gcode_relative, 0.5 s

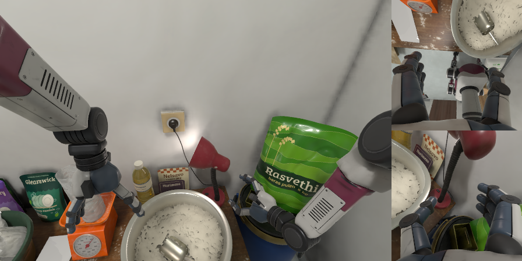R 706 -236 198, 88 38 -30, 48 -64 59, 81, tips 0 -50 145, 23 48 147, 0 48 147, -23 48 147. L 573 165 347, -19 0 -98, 0 -100 0, 126, tips 0 76 145, 23 -74 147, 0 -74 147, -23 -74 147. Camera 297 -12 755, 83 -12 -54, -14 -99 0

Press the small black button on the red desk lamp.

T1 G91 G1 X3.1 Y0.3 Z-2.7 A-0.1 B-1.0 C0.0 S80.9
T2 G91 G1 X-0.8 Y0.2 Z-31.4 A-0.2 B2.4 C0.0 S126.1
